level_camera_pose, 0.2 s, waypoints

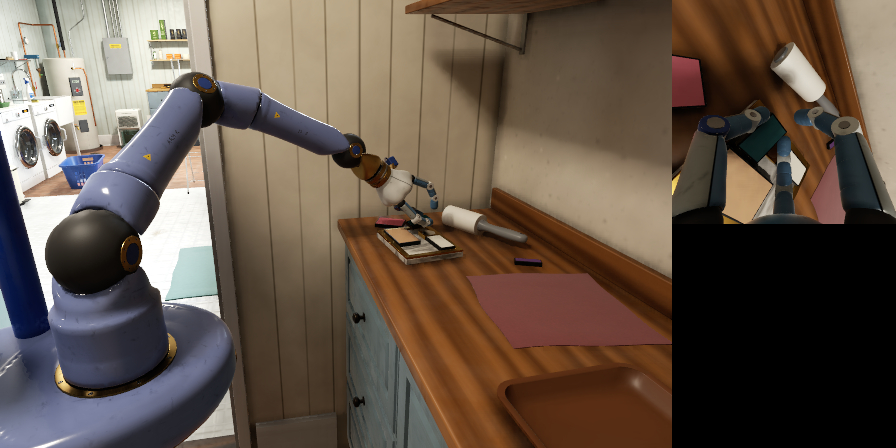R 208 346 1024, 74 64 22, 55 -37 -75, 35, tips 0 -27 146, 19 11 145, -24 13 147. Base. Camera 409, -1 34 94, 100 2 0
R552587506574564522555463425035t500500500i500500500m500500500 B500500500

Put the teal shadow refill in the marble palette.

R552589506574564523555463425019t500504499m503495499
